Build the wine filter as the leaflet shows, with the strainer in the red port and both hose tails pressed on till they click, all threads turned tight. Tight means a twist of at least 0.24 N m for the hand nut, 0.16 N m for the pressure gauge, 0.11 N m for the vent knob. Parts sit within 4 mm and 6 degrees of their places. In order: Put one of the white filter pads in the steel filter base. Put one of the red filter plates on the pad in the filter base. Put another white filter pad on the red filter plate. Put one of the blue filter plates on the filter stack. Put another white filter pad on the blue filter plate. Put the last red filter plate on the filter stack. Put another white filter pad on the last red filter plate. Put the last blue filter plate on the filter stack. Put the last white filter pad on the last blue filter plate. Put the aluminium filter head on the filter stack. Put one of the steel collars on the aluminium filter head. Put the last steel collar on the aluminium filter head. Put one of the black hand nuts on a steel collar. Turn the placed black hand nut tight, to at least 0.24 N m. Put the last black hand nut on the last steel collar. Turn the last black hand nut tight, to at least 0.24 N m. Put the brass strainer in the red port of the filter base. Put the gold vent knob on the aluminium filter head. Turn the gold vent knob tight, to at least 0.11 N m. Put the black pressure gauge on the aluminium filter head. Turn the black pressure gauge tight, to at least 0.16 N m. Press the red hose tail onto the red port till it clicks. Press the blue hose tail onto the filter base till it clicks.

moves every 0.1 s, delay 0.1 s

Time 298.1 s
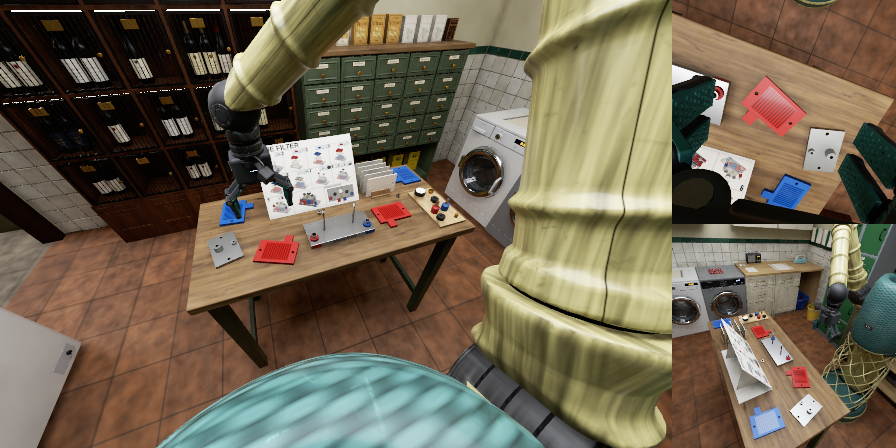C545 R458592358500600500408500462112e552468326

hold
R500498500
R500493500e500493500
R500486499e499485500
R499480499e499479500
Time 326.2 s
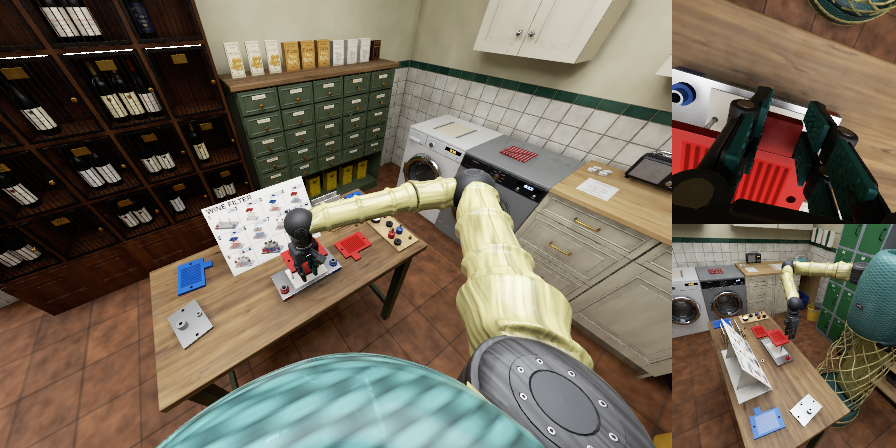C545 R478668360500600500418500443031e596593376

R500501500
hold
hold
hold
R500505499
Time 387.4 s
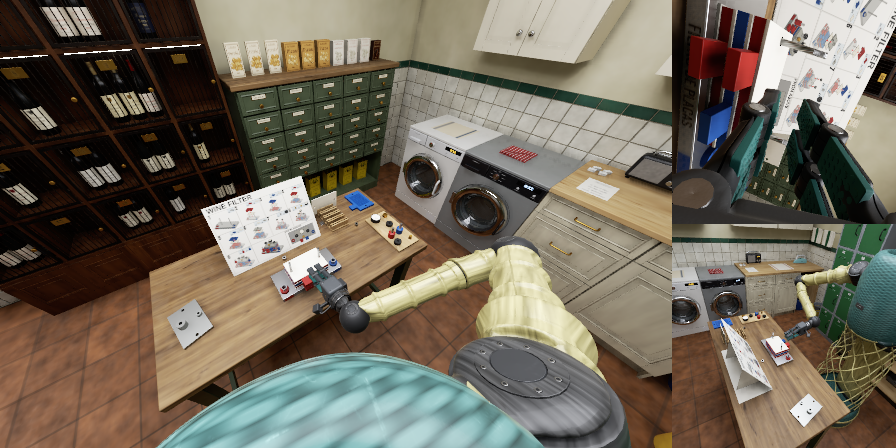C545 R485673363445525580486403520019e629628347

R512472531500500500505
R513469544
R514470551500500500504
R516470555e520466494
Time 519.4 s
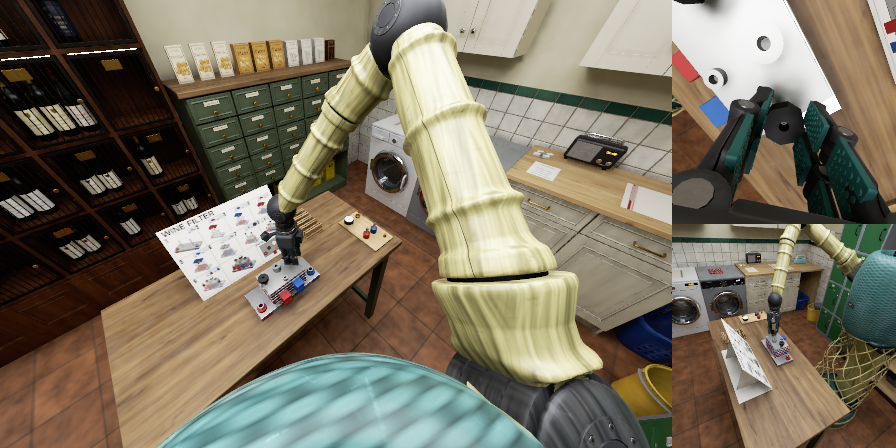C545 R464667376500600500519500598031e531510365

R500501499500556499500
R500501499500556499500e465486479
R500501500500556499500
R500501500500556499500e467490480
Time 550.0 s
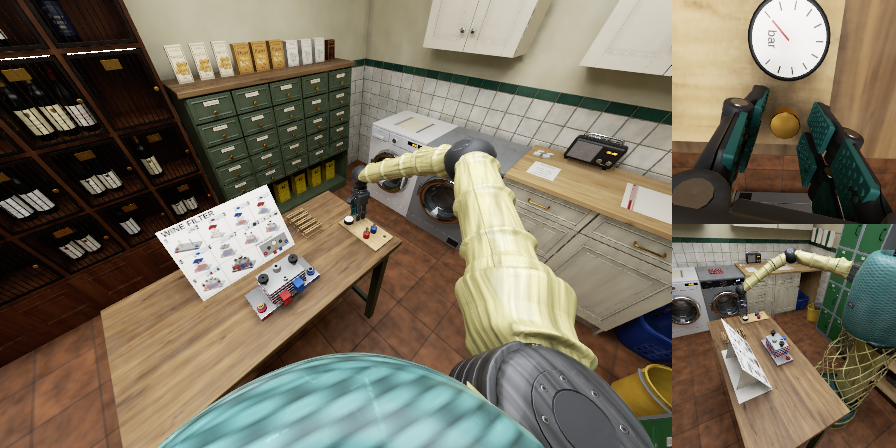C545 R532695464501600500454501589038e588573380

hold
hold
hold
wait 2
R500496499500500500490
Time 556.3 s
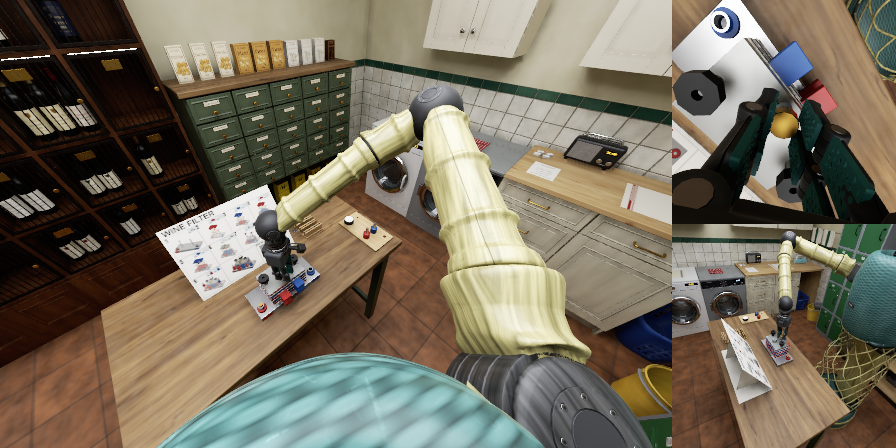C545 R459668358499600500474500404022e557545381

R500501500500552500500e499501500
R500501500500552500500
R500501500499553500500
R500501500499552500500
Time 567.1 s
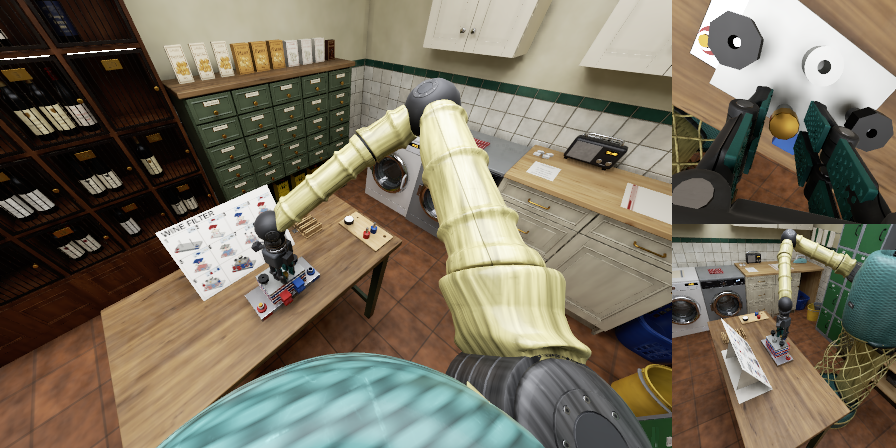C545 R458668358500600500541500591032e555543380

R500500500500448500500
R500500500500448500500
R500500500500448500500
R500500500500448500500
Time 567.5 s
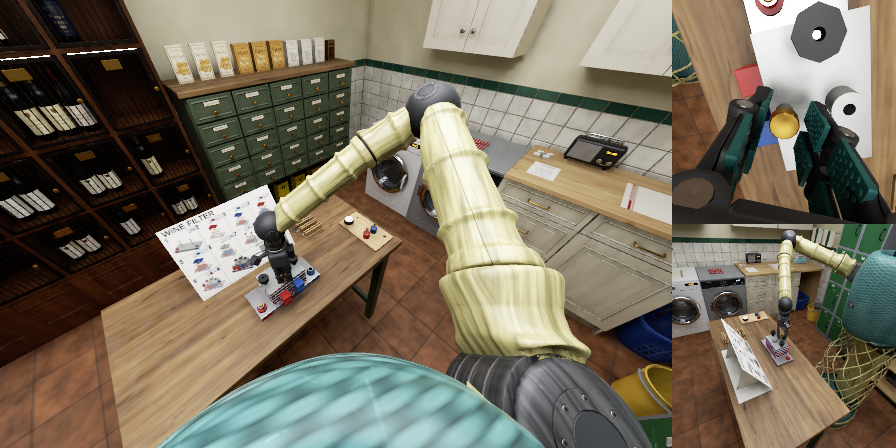C545 R459668358501600500465500594032e555544381

R500500499500448500500
R499499499500448500500
R499499500500447500500
R500500500500448500500e503504501
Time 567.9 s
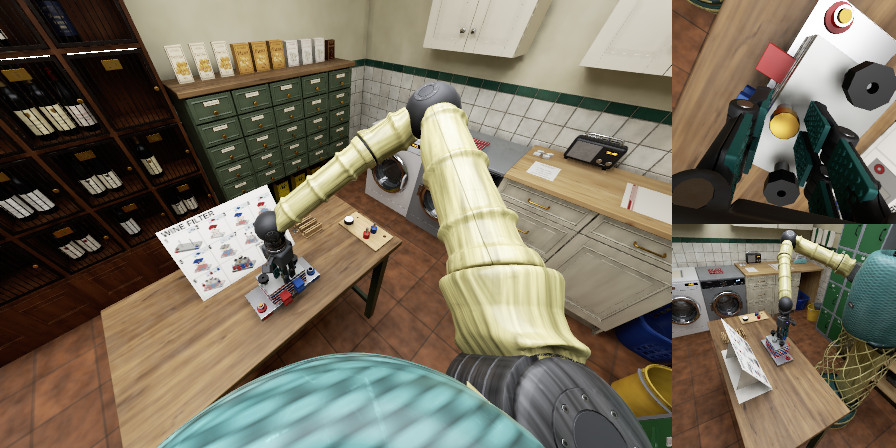C545 R458668358500600500409500542032e555544381

R500500500500448500500
R500500500500448500500
R500500500500449500484
R500500499500465500500
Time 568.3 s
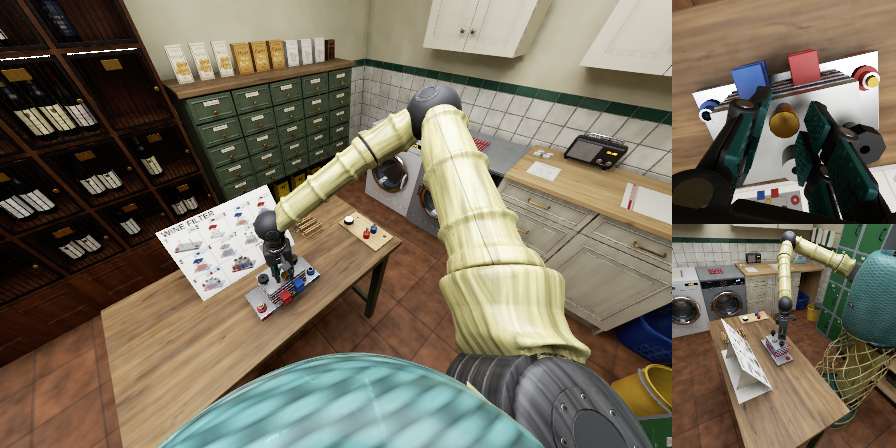C545 R458668358500600500406500466032e556545381

R500500499500486500500
hold
R500500500500501500500
R500500500500517500500
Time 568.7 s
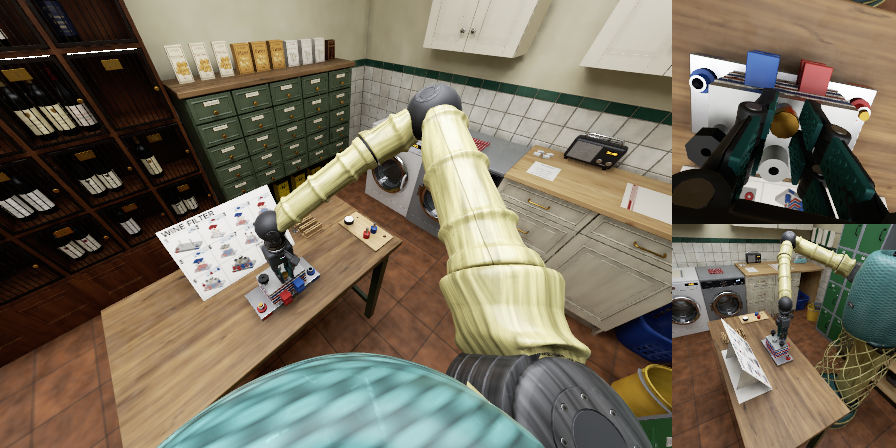C545 R459668358500600500421500439022e556545381

R500500500500538500490
R500500500500549500500e500501500
R500500499500551500500
R500500499500552500500
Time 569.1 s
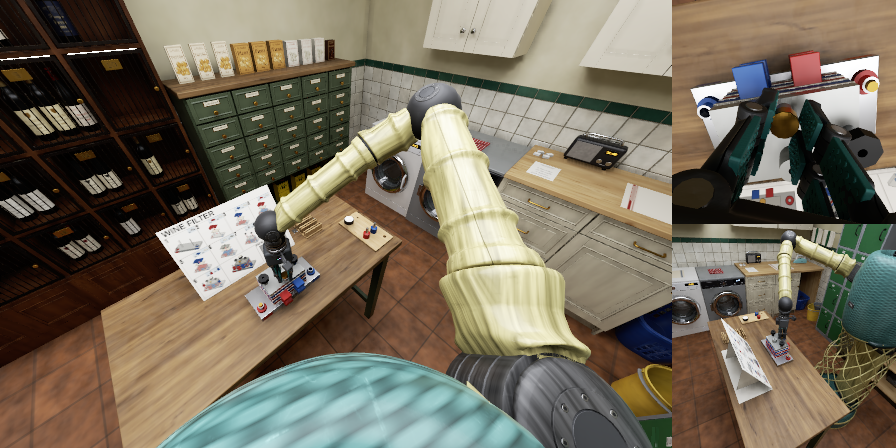C545 R459668358500600500402500480022e556545381

R500500499500552500500
R500500499500552500500e500500500
R500500499500552500500
R500500499500552500500
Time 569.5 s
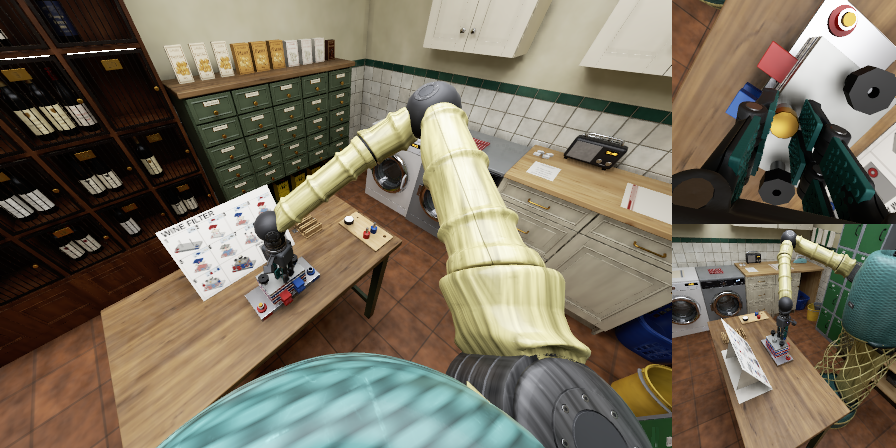C545 R459668358500600501416500554022e556544381

R500500499500552500500
R500500499500552500500
R500500499500551500500e500500500
R500500499500551500500
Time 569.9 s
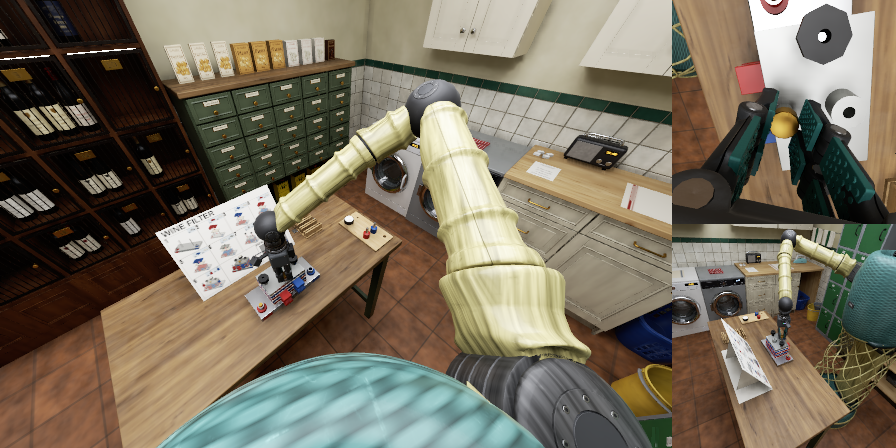C545 R459668358501600501478500598022e555543380

R499500499500552500500
R499500499500552500500
R499500500500551501500e501501500
R499500500500551501500
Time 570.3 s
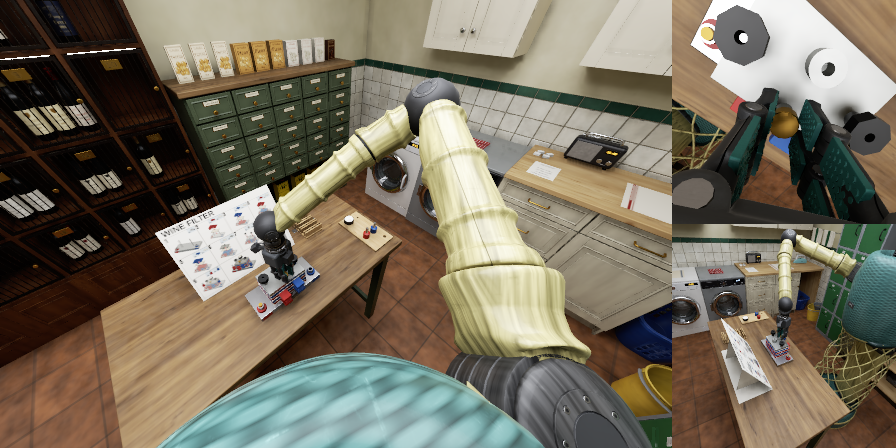C545 R458668358501600500552499585022e554542380

R499500500500552500500
R499500500500552500500
R499500500500552501500
R499500500500552501500e501499500
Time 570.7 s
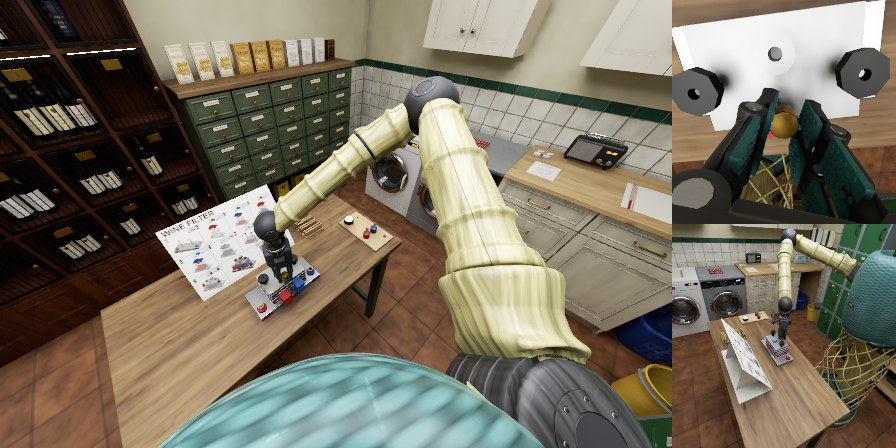C545 R458668358501600500597499525022e553541380

R499500500500552500500
R499500500500551500500
R499500500500551501500
R500500500500538501500
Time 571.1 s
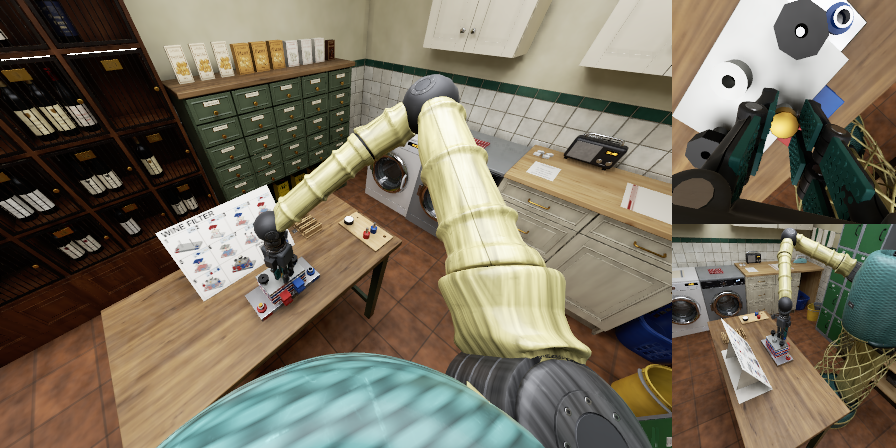C545 R458668358501600500587499451022e553540380

R500500500500518500500
hold
hold
R499500500500500500510
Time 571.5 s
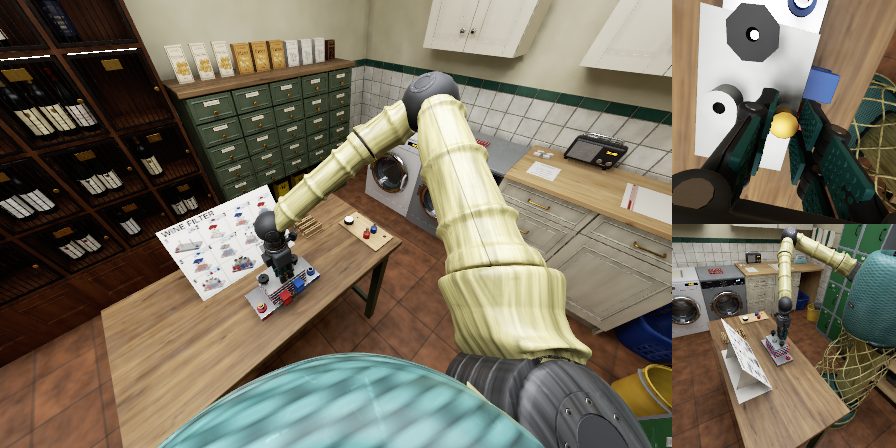C545 R458668358500600500565500424022e552539379

hold
R500500500
hold
R500500499500495500500
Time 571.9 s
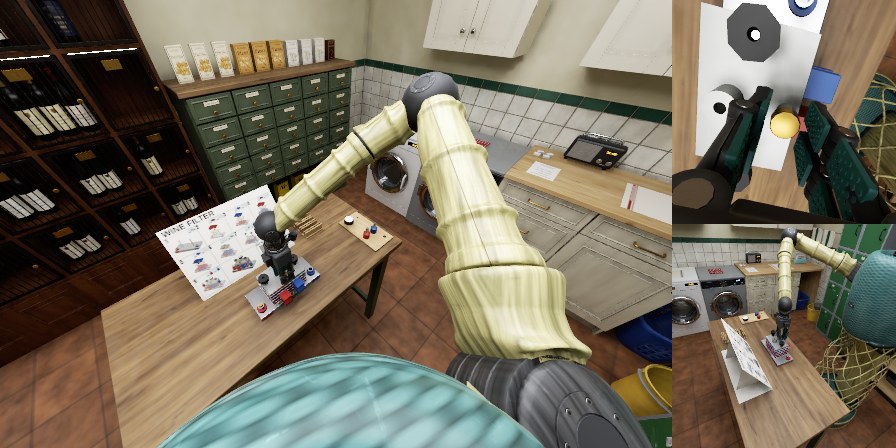C545 R458669358500600500565500424032e552539379

R500500499500476500500
R500500500500458500500e503505501
R500500500500450500500
R500500500500448501500
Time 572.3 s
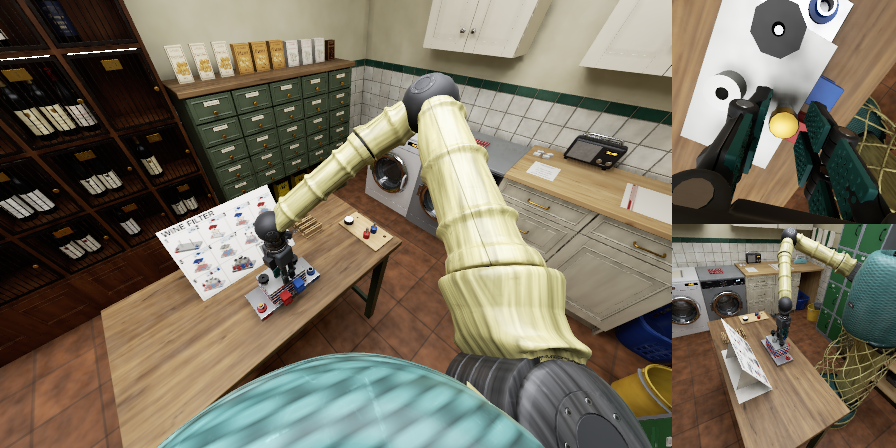C545 R459668358500600500586499449032e553540380

R499499499500447501500
R499500499500448500500
R500500500501448500500
R500500500501448500500e502504501
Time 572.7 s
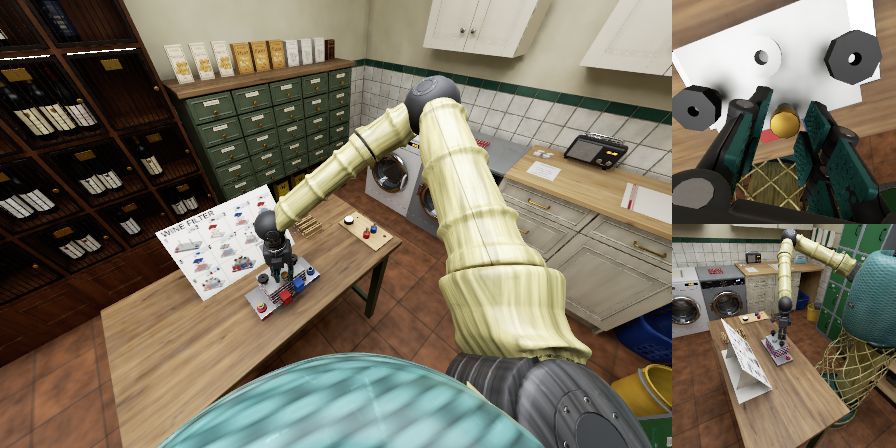C545 R458668358500600500597500524032e554541380

R500500500500448500500
R500500500500448500500
R500500500500448500500
R500500499500448500500
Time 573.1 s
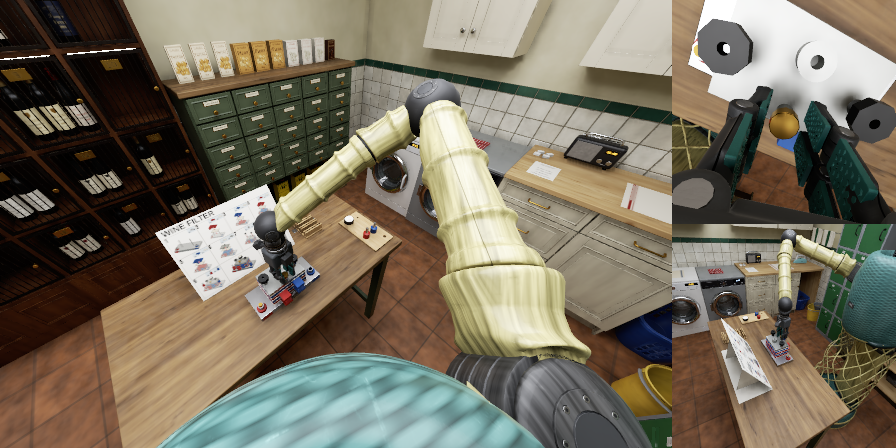C545 R458668358500600500552500585032e554543380

R500499499500448500500
R500499500500448500500
R500500500500447500500e502504501
R500500500500448500500
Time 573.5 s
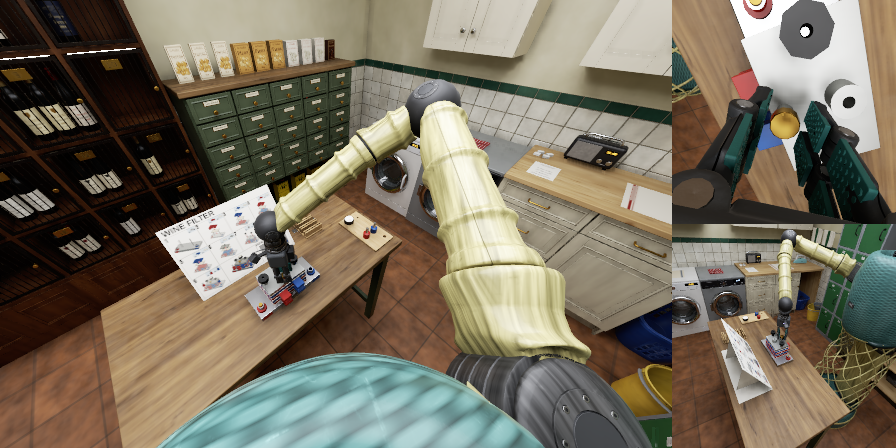C545 R459668358500600500477500597032e555543380

R500500500500448500500
R499500500500448500500
R499500499500448500500
R500500499500448500500
